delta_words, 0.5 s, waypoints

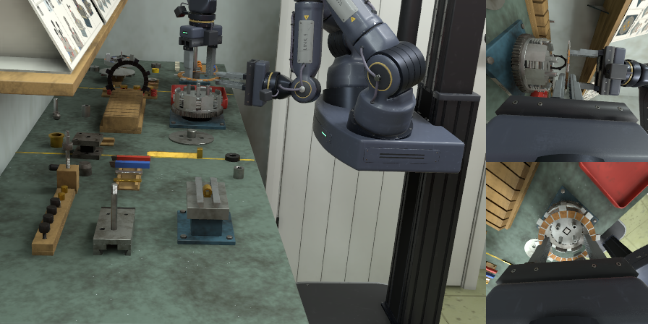R -88 377 1770, 0 100 0, 66 0 75, 66. L -31 385 1754, -96 0 29, 0 -100 0, 9. Base. Camera 507, 2 33 94, 100 -7 0

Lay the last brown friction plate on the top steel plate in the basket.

R down 2 tipaway 0 open 3 L right 12 near 4 tipaway 0 open 9 B500500500
